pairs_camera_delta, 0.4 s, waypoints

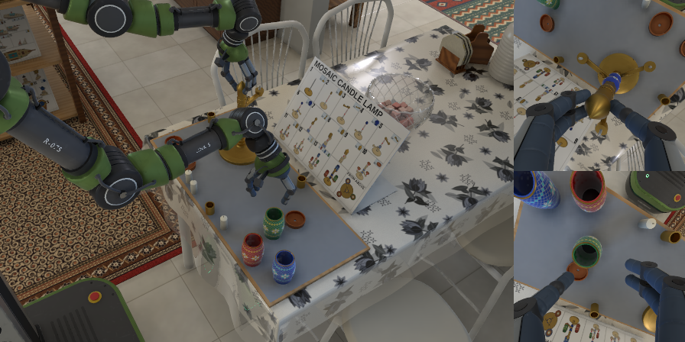R 34 62 1296, -4 69 72, -92 -31 25, 67, tips 0 -42 146, 12 42 147, -12 42 147. L -46 -248 1436, 19 79 58, -81 -20 54, 22, tips 0 20 145, 12 -19 147, -12 -19 146. Base. Camera 1892, 3 -69 -72

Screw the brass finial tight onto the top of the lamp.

R: position x=+0 y=+0 z=+0 grip=+1 thumb thumb_x=+0 thumb_y=+0 thumb_z=+0 index index_x=+0 index_y=+0 index_z=+0 middle middle_x=+0 middle_y=+1 middle_z=+0 | L: position x=+3 y=-1 z=+1 rotation rx=-1.6 ry=+39.8 rz=+40.7 grip=-15 thumb thumb_x=+0 thumb_y=-13 thumb_z=-5 index index_x=+0 index_y=+10 index_z=-3 middle middle_x=+0 middle_y=+9 middle_z=-3 | base forward=+0 left=+0 turn_left=+0.0
